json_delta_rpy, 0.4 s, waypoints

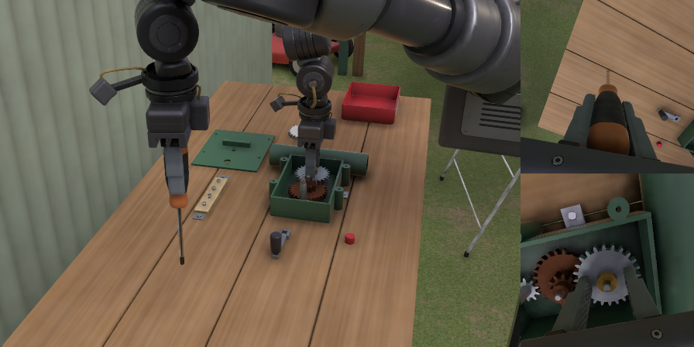R 397 -124 49, 0 0 -100, 8 -100 0, 38. L 451 390 293, 0 0 -100, 30 -95 0, 29. Base. Camera 98 1060 721, 29 -82 -49, -94 -33 -1

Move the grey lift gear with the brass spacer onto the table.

{"right": {"position": {"x": -0.9, "y": -0.1, "z": -1.4}, "grip": 0.00}, "left": {"position": {"x": -0.1, "y": 0.2, "z": 0.3}, "grip": 0.00}}
